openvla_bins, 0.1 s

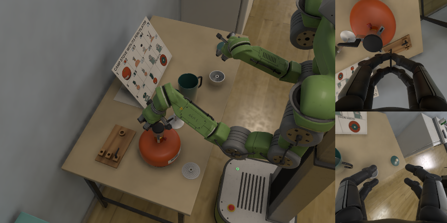R 279 -311 1476, -5 -24 97, 59 -79 -17, 63, tips 18 -39 147, 18 40 147, -18 39 146, -18 -39 146. L -84 46 1292, -32 40 86, -74 45 -49, 0, tips 19 5 146, 18 -8 146, -18 -7 146, -18 7 146. Base. Camera 1382, -3 -56 -83

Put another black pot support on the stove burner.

128 128 128 128 128 128 127 128 128 128 128 128 128 128 128 128 128 128 128 125 123 131 125 132 102 0 128 128 128 128 128 128 128 128 128 128 128 128 128 128 128
